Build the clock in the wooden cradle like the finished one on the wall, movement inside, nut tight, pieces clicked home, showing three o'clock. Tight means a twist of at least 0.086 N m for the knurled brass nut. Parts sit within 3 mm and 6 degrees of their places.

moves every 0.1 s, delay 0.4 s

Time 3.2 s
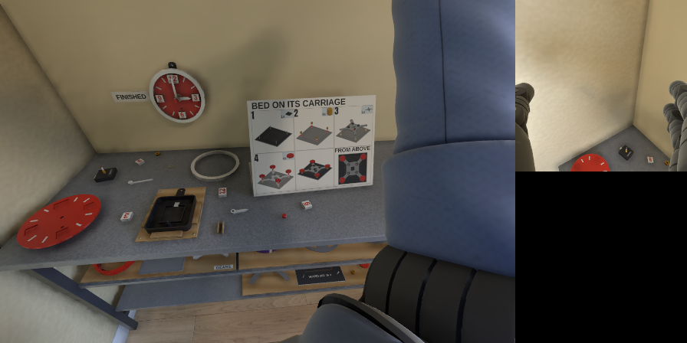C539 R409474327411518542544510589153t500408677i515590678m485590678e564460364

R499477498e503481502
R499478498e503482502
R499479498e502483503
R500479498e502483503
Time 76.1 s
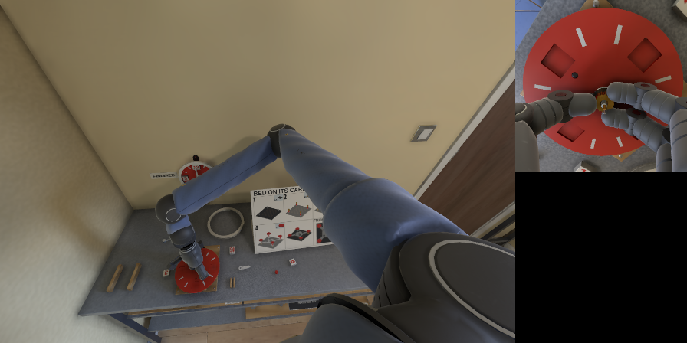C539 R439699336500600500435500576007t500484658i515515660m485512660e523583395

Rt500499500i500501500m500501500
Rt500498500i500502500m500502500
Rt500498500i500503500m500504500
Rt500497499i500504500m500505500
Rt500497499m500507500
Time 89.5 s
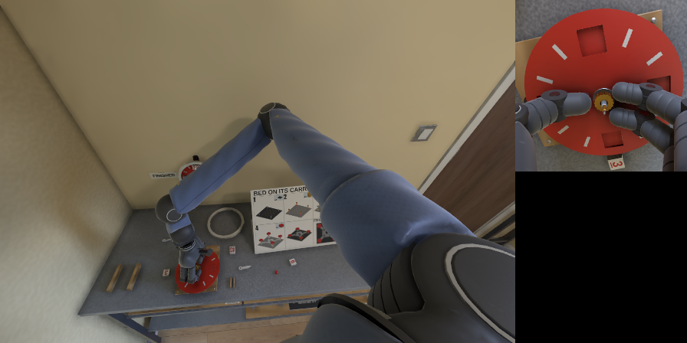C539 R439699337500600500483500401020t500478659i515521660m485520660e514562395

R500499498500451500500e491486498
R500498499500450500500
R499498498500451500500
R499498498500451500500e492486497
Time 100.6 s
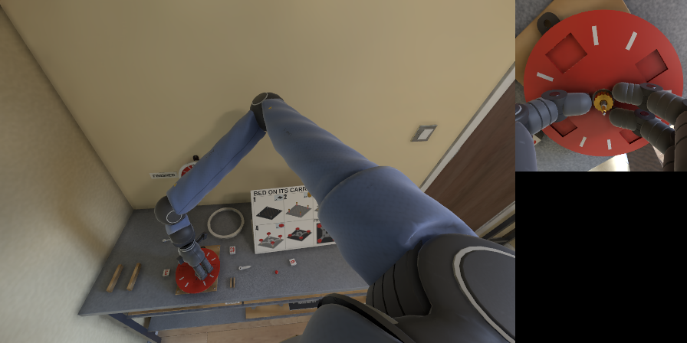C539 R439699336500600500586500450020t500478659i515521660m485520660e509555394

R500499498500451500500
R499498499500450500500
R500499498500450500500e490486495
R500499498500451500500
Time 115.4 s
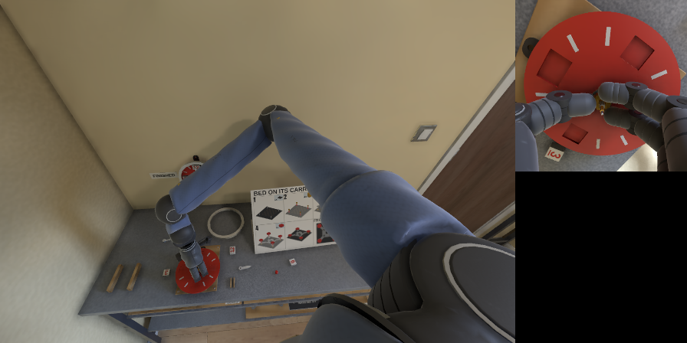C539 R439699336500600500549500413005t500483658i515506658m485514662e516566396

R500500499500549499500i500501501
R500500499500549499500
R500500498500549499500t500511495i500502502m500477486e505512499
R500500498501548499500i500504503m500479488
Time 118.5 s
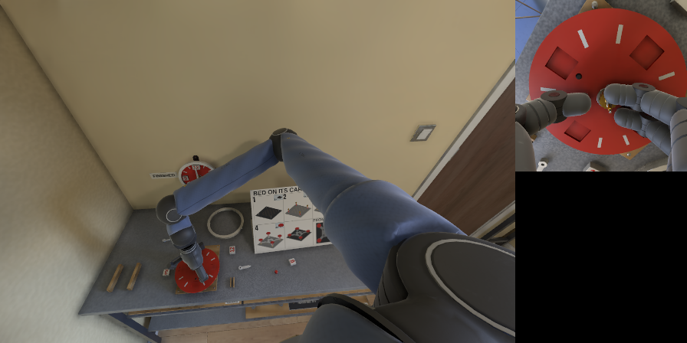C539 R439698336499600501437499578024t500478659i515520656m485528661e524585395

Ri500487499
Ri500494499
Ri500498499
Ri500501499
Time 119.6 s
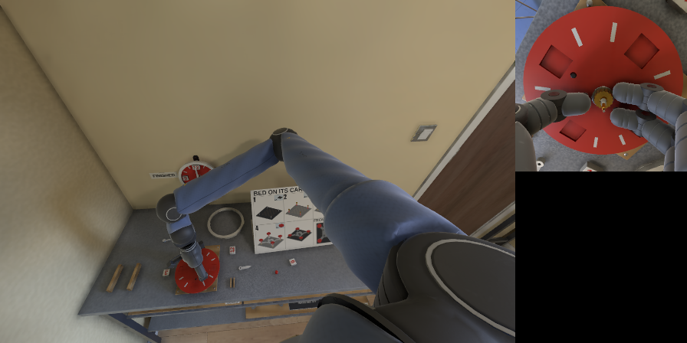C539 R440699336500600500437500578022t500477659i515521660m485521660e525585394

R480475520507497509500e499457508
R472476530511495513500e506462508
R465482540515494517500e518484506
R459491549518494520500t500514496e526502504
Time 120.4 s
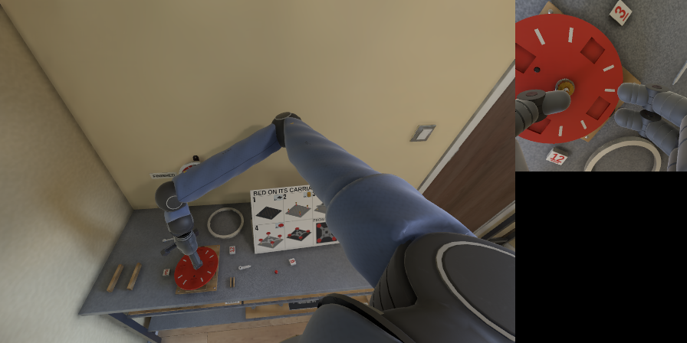C539 R429685348482598512434479572054t500451661i515526660m485526660e527572399

Rt500493502i500501500m500501500
hold
R501500497t500502500i500497500m500496500
R503501497499500499500t500504500i500495500m500495500
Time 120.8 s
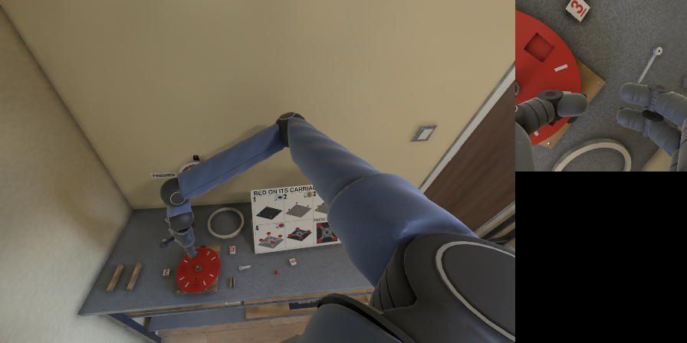C539 R422686355474595519435469569032t500475657i515530660m485530660e530573397

R507501493497500497500t500501500i500499500m500499500
R512500486496501494500t500503499i500498499m500498499e494497499
R516501480495501492500t500500501i500498500m500498500e489488500
R518502478494502491500t500501499i500497499m500497499e485482499
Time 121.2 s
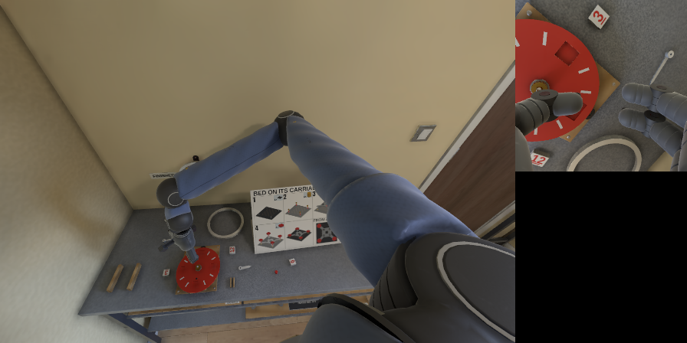C539 R426683349478596515434474570038t500469658i515530660m485530660e528571398

R518503479494502491500t500506497i500493498m500493498e492497499
R516505482495501492500t500501500i500499500m500499500e504530497
R514507485495501493500t500499501i500501501m500502501e512556493
R510505489496501495500t500497502e510546493
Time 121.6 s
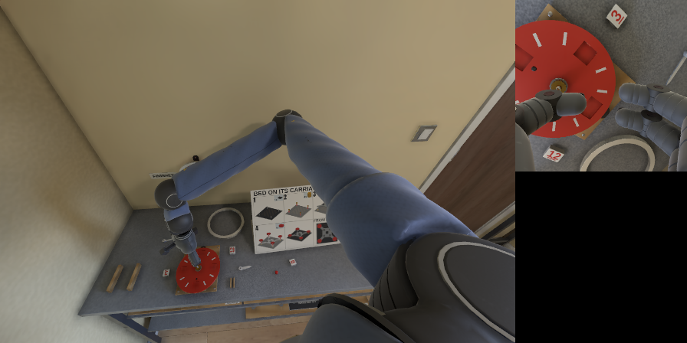C539 R431684344485598510433483572032t500473658i515527660m485527660e526569397

R506503492498500496500e504524496
R502501496e500510498
R500500497
hold
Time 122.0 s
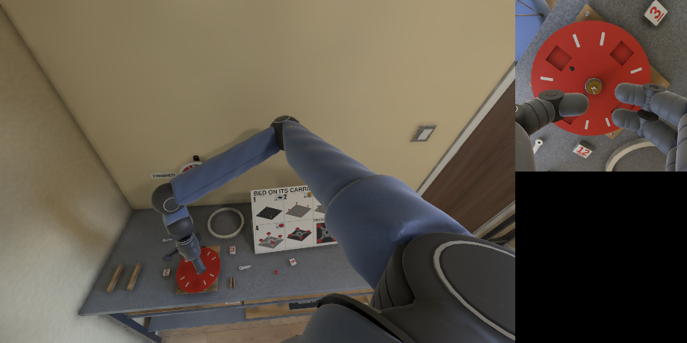C539 R439686337496600502433496574027t500475658i515524659m485524659e526578396

hold
R499500500t500503500i500497500m500497500e501496501
R498502501t500504499i500498500m500498500e499493501
R497505502t500502500m500497500e498492501
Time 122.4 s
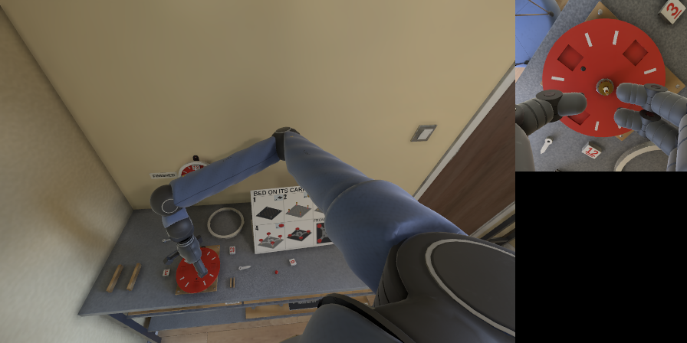C539 R441687334500600500433500574030t500473659i515525660m485526660e526585395

R498509501t500503499i500498499m500498499e498492501
R499512500t500499500i500500501m500500501e497488502
R500514499t500502499i500498499m500498499e496487502
R500513499t500499501i500500501m500500501e496490501
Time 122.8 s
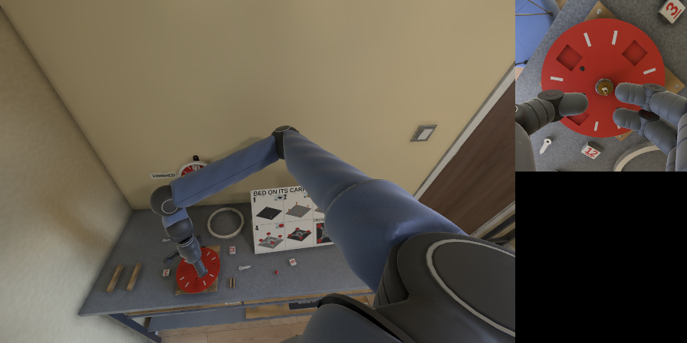C539 R440688335500600500433500574027t500475659i515524660m485524660e525583395

R500511499e498493501
R499507499e498493501
R500504498e498493501
R500501498e500495501
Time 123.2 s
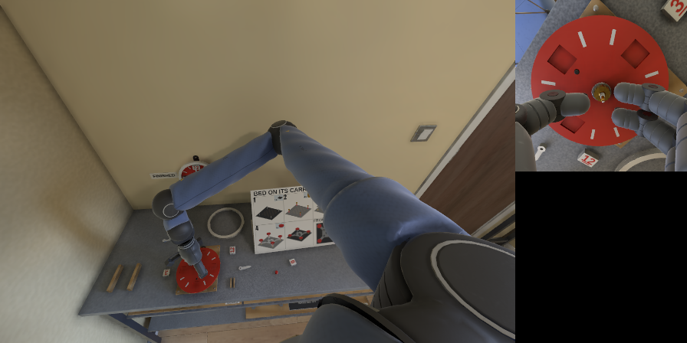C539 R440694336500600501433500574024t500477658i515522660m485523660e523578395

hold
hold
Rt500505500i500495500m500494500
hold
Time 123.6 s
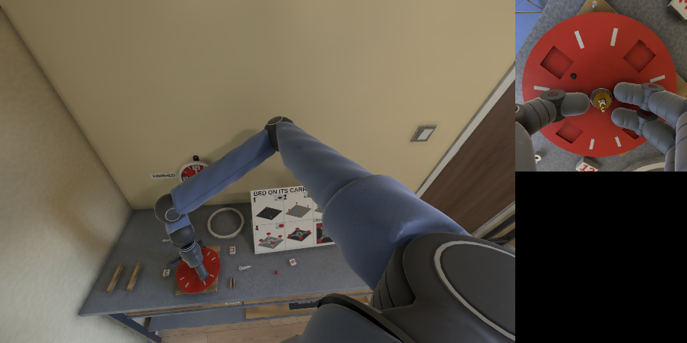C539 R440698336500600500433500574024t500476659i515523660m485523661e520575395

Ri500495500m500494500
Rt500503500i500495500m500494500
Rt500503500i500495500m500494500
Rt500503500i500495500m500494500
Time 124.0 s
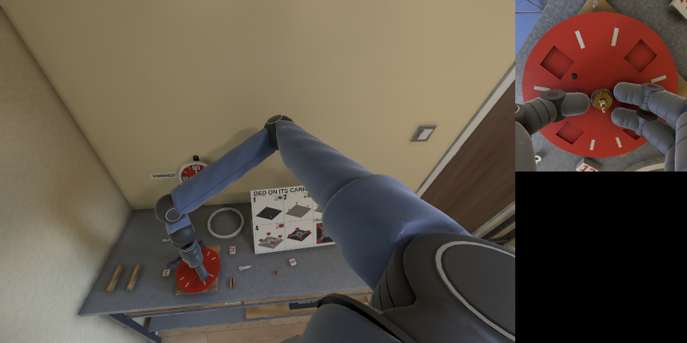C539 R440698336500600500433500574022t500477659i515522660m485522661e520574396

Rt500499499i500494499m500494499
Rt500500499i500499499m500498498
Rt500503498i500499499m500498498
hold
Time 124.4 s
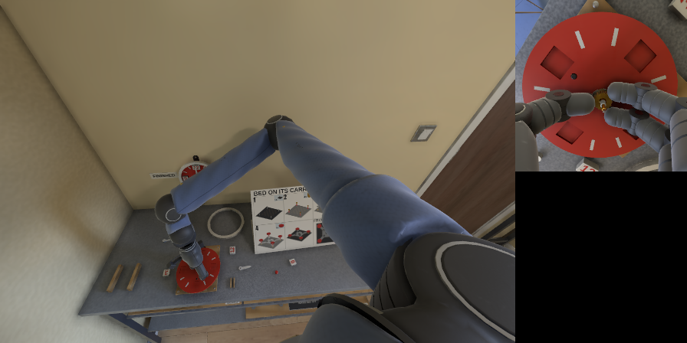C539 R440698336500600500433500574010t500482659i515515660m485514661e520574396

Ri500499499
Ri500498499m500497499
hold
hold
hold
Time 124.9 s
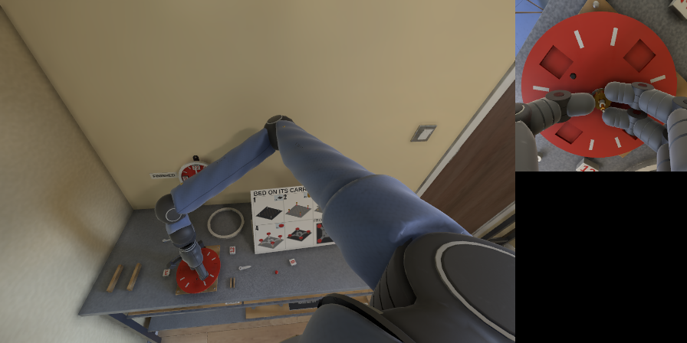C539 R440698336500600500433500574008t500482659i515513660m485513661e520574396

hold
R499499499
R498499499
hold
R497499498
R497499498
R497499498
R498499499
R498500499t500504499i500497499m500497498
R499501499
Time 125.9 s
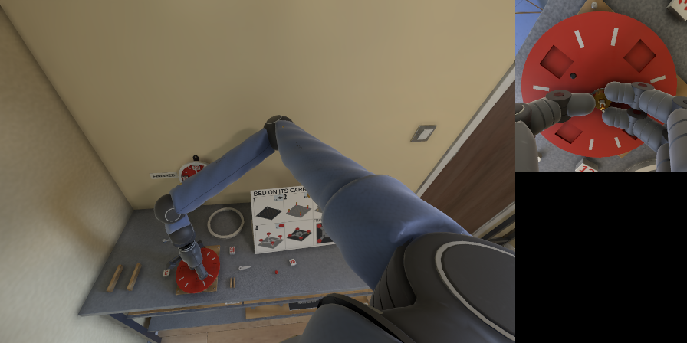C539 R439698336500600500433500574008t500482659i515513660m485512661e520574395

Rt500505498m500497498
R499501499
R499502499
hold
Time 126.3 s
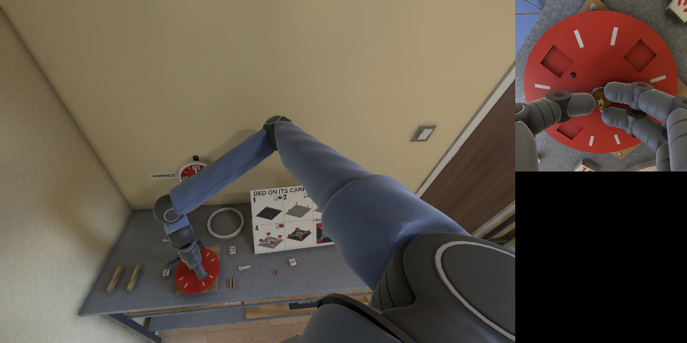C539 R439698336500600500433500574008t500482659i515512660m485512661e519575395

hold
R499500499t500502499i500499499m500498499
R500498499t500500501i500499500m500499500
Rt500498500i500502500m500502500
Rt500497500i500503500m500503500
Rt500495500i500505500m500505500
Rt500495500i500508500m500509500
Rt500498500
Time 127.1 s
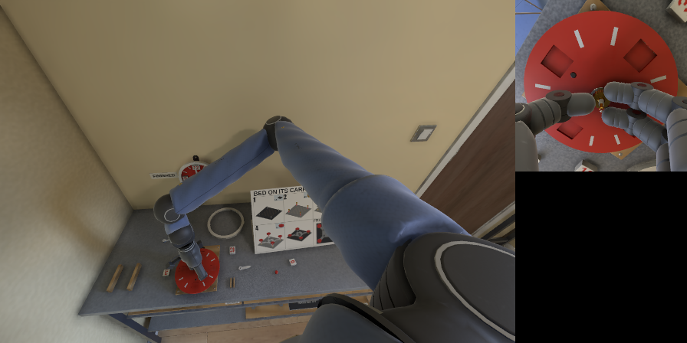C539 R439698336500600500433500574008t500482659i515512660m485512661e519575395

hold
Rt500499500i500503500m500503499
R499496499t500495500i500506500m500505499
R499493499
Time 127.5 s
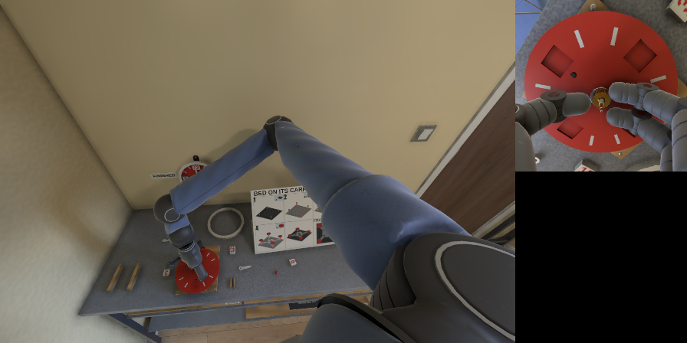C539 R439698336500600500433500574020t500477659i515519660m485519661e519575395

R500488499501500501500
R500484499503500504500e511496503
R496480504506500509500e519501503
R490479511510499513500e524501505
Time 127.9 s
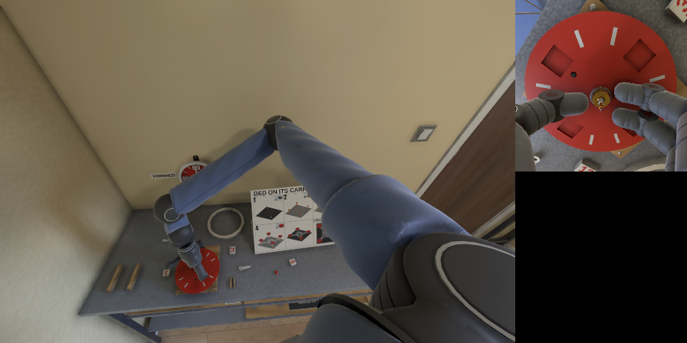C539 R439697336500600500433500574028t500474659i515524660m485524660e519574395

R480481523513497517500e525499504
R470484533516496519500e526501504
R465490539517495518500e525508502
R462494543516495516500e526513501
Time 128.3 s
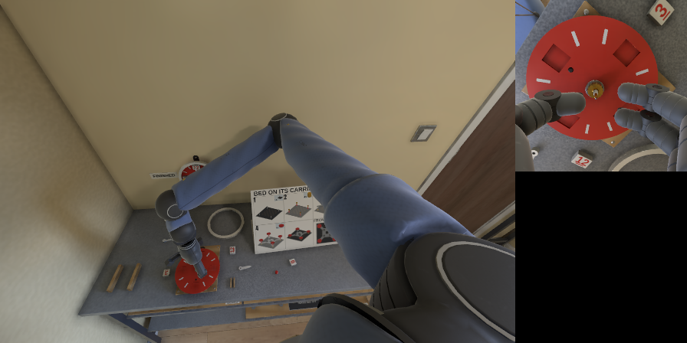C539 R438690337491599507434489574032t500472659i515527660m485526660e523573396

R460498545513495512500e520512500
R460499546510496507500e510508500
R459502546507496503500e498503499
R459504545504495499500e489499499
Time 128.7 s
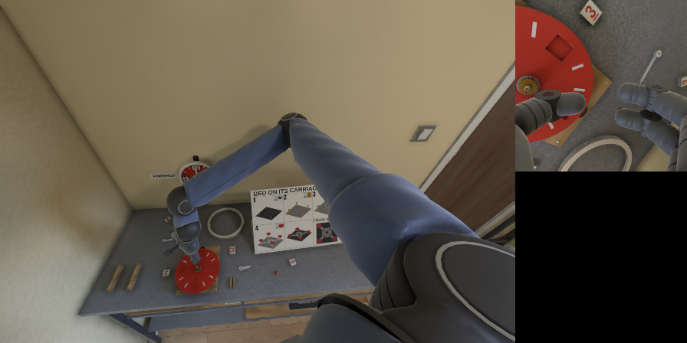C539 R424685353465590526436457564032t500472659i515527660m485526660e532573398

R459506545501495496500e479495498
R459508545497496492500e468495496
R461510542493496488500e457494493
R464511538490496484500e445495488
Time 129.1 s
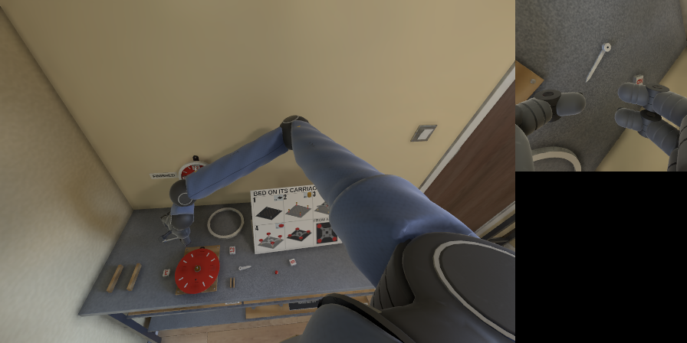C539 R407685372457584534436445554032t500472659i515527660m485526660e533575398

R471512531488496483500e440497484
R478513522488498484500e439502480
R483513517488498484500e438505475
R488511511489499485500e440507472
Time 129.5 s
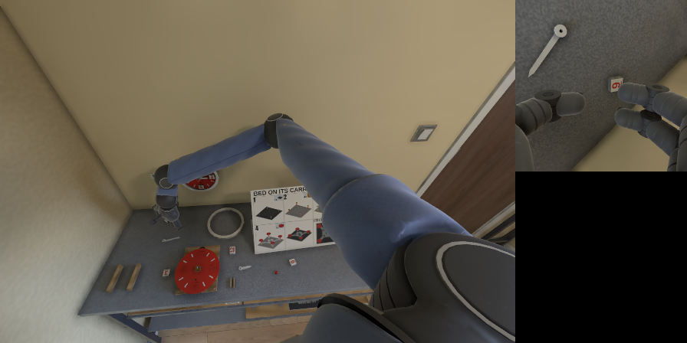C539 R390690391468591526425459552032t500472659i515527660m485526660e519573395

R493509506490500487500e444508471
R497504502494500492500
hold
hold
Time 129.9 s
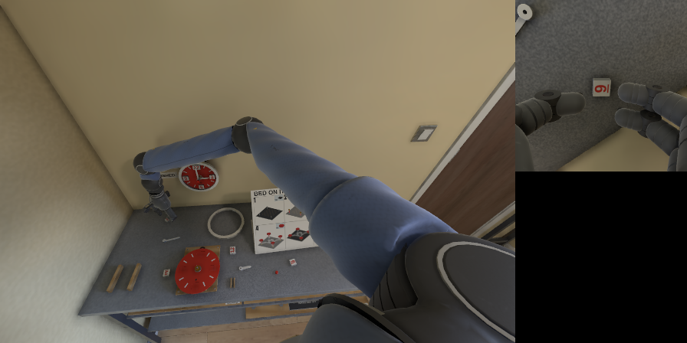C539 R382696401491599507416488554032t500472659i515527660m485526660e495572387

hold
hold
R499504498
R499510498
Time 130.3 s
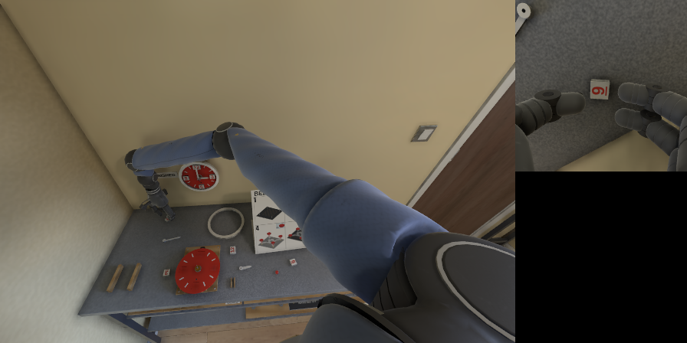C539 R381698402500600499416500554032t500472659i515527660m485526660e481573380

R500514498
R500514499
R500511499
R500507498
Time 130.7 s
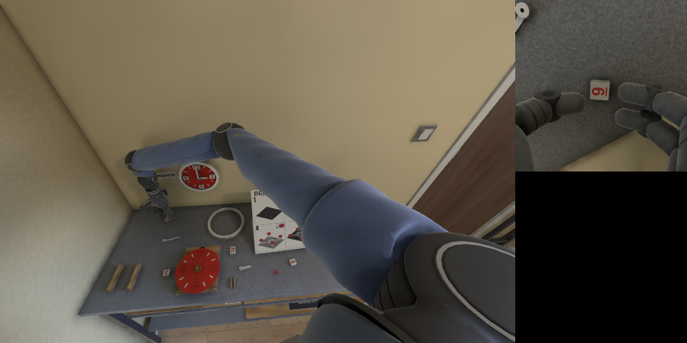C539 R381699402500600500416500554032t500472659i515527660m485526660e480574380

hold
hold
hold
hold
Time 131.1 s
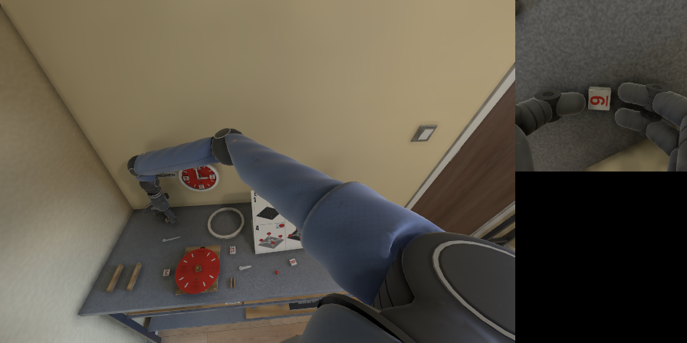C539 R381705402500600500416500554032t500472659i515527660m485526660e479578378

R501499500t500506500i500496500m500496500
R501499501t500507500i500495500m500495500
Ri500495500m500495500
Rt500503500i500495500m500495500
Rt500502500i500495500m500495500
Rt500498499i500499500m500499500
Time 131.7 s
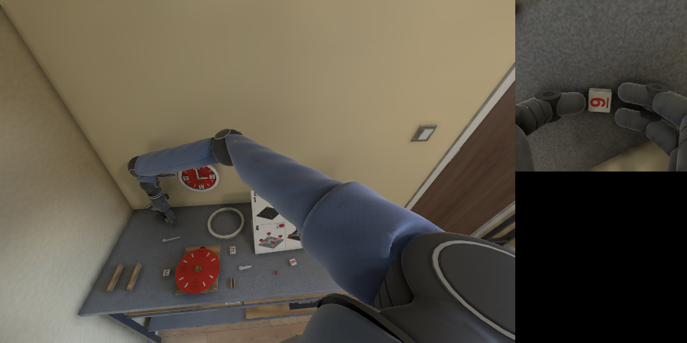C539 R381706402500600500416500554030t500473659i515526660m485526660e479578378

Rt500500498i500498499m500499499
Rt500501498
Rt500504499i500498499m500498499
Ri500498499
hold
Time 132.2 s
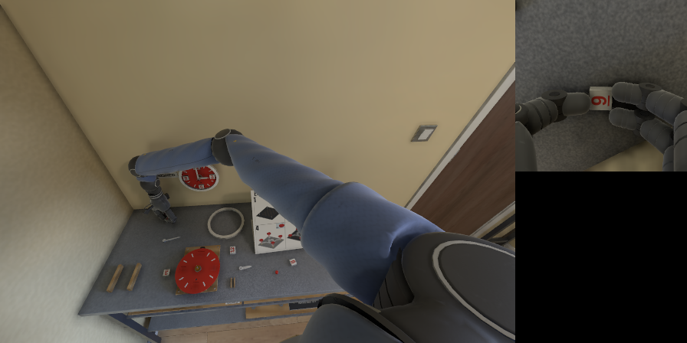C539 R381706402500600500416500554021t500477659i515520661m485520660e479578378

R500497499m500497499
R500496499t500502499i500497499
R501493498502499502500
R501490497504499504500t500503499i500497499m500497499
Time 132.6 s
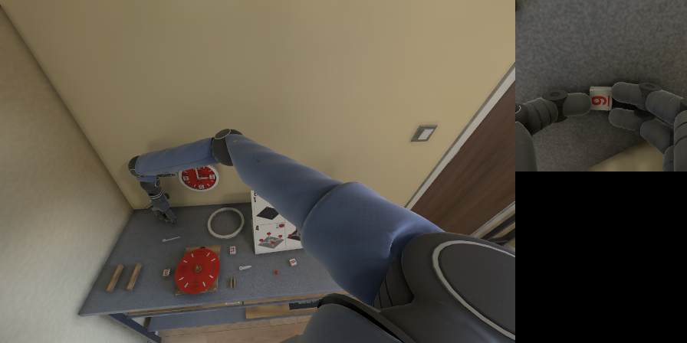C539 R381706402500600500416500554019t500479658i515520660m485520660e479578378

R504486495508497509500e536500519
R506484491512494513500t500505498i500496499m500497499e552505524
R512483484516487514500m500496499e563512524
R515483475518480514500t500506497i500495498e566523519
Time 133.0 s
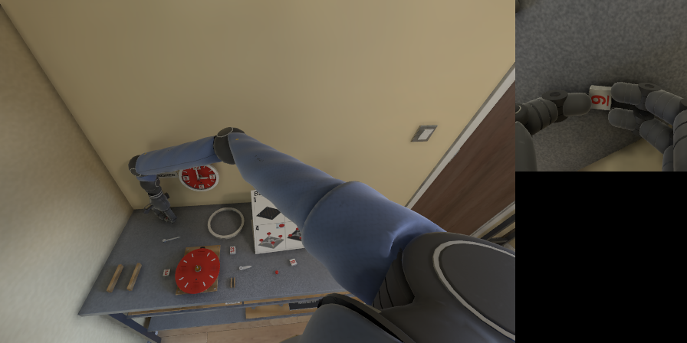C539 R382704402498600502415498553018t500478658i515519660m485519660e481578379

R518482469520476512500t500507497m500495498e565520516
R523484460523469509500i500494498m500494498e556505513
R527486453525464504500t500508496e543490511
R530490449523462497500i500494497e527482508
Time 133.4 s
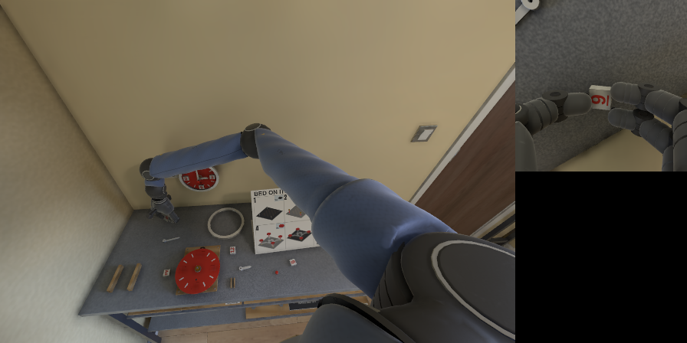C539 R384698398479596519412473538018t500479659i515519660m485519660e501579389

R529494450520462491500e511478505
R528496451518463487500e499474504
R528497451516463484500e490473502
R528498452513462481500e483471500
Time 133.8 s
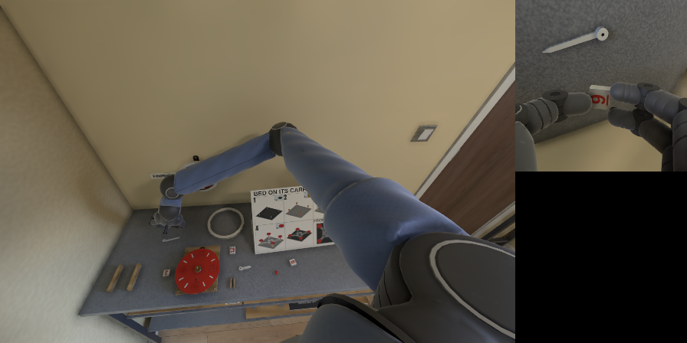C539 R392692384459585533409459492018t500479659i515518660m485518660e524580395

R527500453509462477500e474471498
R526503454503461474500e466469495
R524506456499462471500
R521509461495465471500
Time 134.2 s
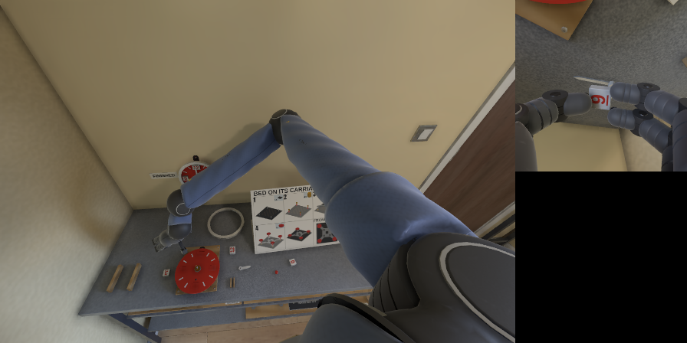C539 R407689361455583532429488431018t500479659i515518660m485518660e525570397

R516509469492472474500
R510510480491482478500e467495489
R504507490492491484500e475497491
R501503496495497491500e487500495
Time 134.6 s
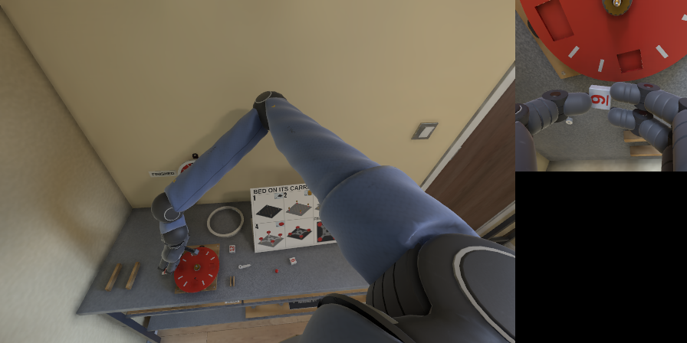C539 R419689342474595515478509403018t500479659i515518660m485518660e511555395

R501502498i500495498
Rt500506496i500496498m500496498
hold
hold
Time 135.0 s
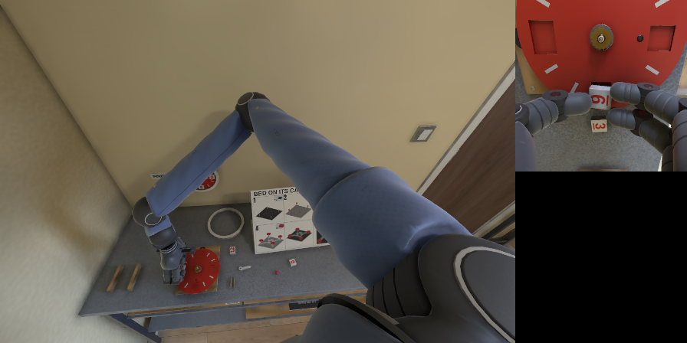C539 R423696334498600501503501400018t500479659i515518660m485518660e499554391

hold
R499499498
R499499498
hold
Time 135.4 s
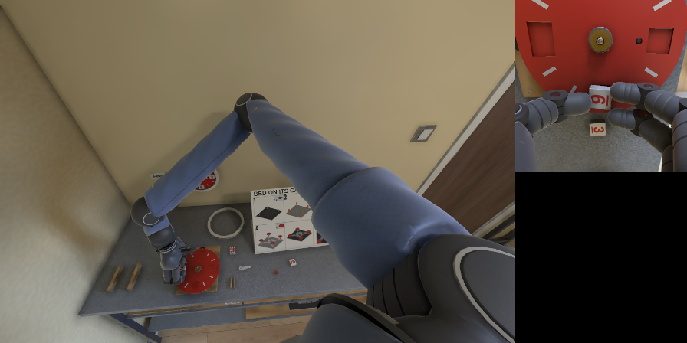C539 R423696334499600500502500400018t500479659i515518660m485518660e497554390

hold
R500499499501498500500
R500500499501497501500
R500501499502496502500
R500501499502495502500
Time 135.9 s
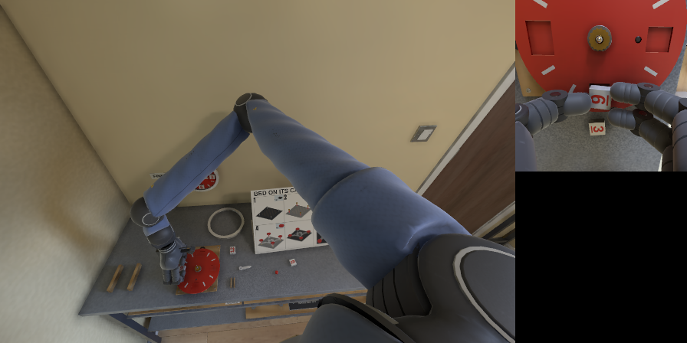C539 R423696334500600500502500400018t500479659i515518660m485518660e497554390

R500502499502496501500
R500502500501498501500
R500502499
R500500499
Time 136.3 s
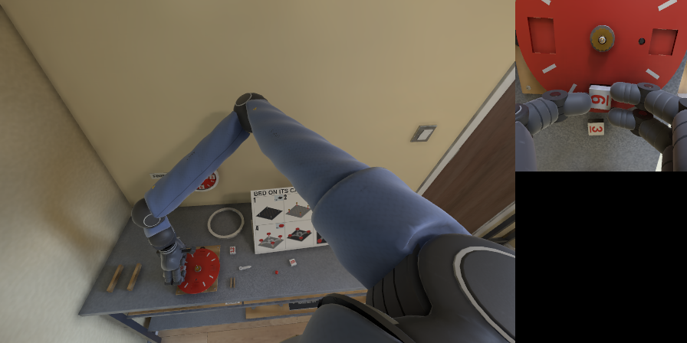C539 R423697334498600502507502400018t500479659i515518660m485518660e497554390

hold
hold
R500500499t500510494i500493497m500492496
R500502499t500515491i500489495m500488494
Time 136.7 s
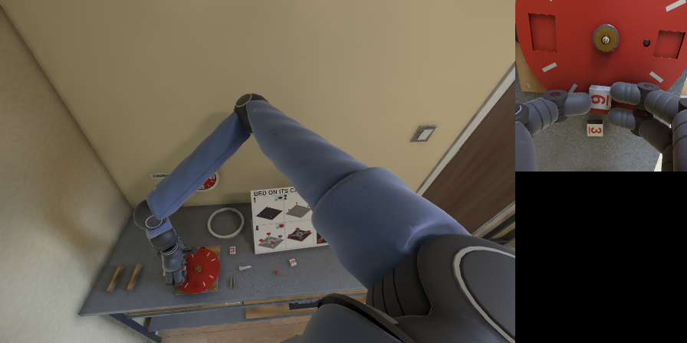C539 R423698334496600503510503401018t500478659i515518660m485518660e497555390

R500504499t500516491i500488495m500487494
R500506499t500517490i500487494m500486493
R500508499t500519489i500485493m500484492
R500511499t500521488i500483492m500483491
R500514499t500521487i500482490m500482490
R500515498i500481490
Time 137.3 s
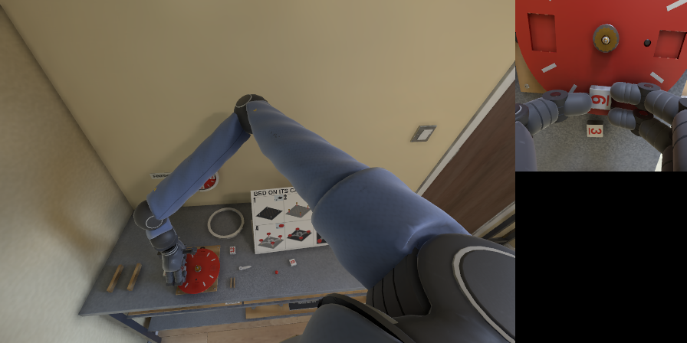C539 R423699335496600503510503401018t500479659i515519660m485519660e497556390

R501515498
R501513498
R501508499
R501503499
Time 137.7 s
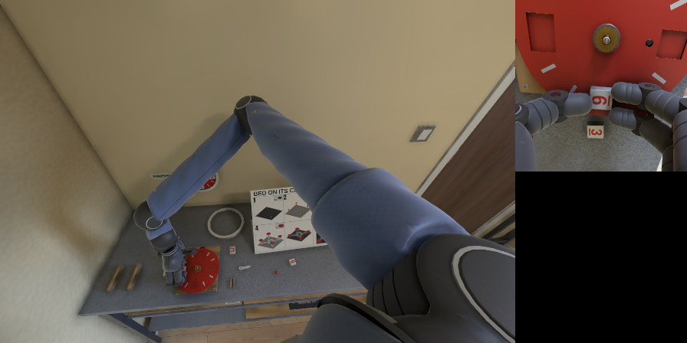C539 R423699335496600503510504401018t500479657i515520660m485519660e497556391

R501498499
R501494498e499494501
R500493498e499493501
R499493498t500518490i500483491m500483491e501495501
